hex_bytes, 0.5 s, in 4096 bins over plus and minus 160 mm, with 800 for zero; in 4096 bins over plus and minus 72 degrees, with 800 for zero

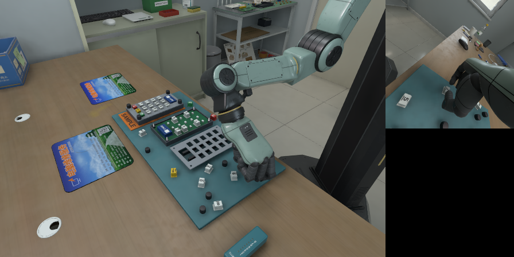R 142 492 424, 0 100 1, 59 1 -81, 9, tips 22 36 128, 24 77 130, 8 52 90, -13 49 80. Base. Camera 522, -2 62 78, 100 2 0

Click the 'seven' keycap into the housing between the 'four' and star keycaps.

7FE80A866800800800EB08008008008077EE801800800800800800800800800800
